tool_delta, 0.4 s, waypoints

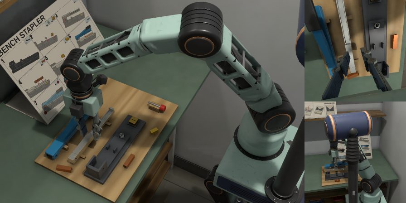R -193 969 742, 0 100 0, 93 0 -37, 34. Camera 1909, 0 74 67, 100 0 0

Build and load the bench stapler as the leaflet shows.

R485478511501500513500
